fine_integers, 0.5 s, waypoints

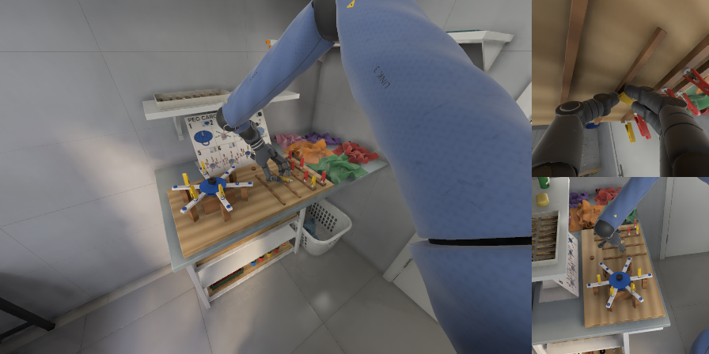R 781 -199 48, -15 -53 -84, 71 -65 28, 13, tips 0 -12 174, 15 15 176, -15 30 178. Base. Head -10 35. Camera 143 -18 517, 81 -14 -58, -17 -99 0
78139,-19916,4753,24551,9740,-4833,1275,0,-1250,17439,1517,1517,17578,-1517,3034,17822,0,0,0,-1714,6100

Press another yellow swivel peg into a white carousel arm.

78180,-19893,5148,24531,9759,-4840,21,0,-253,16978,1517,191,16999,-1517,3046,17816,-2,-4,0,-1689,6110
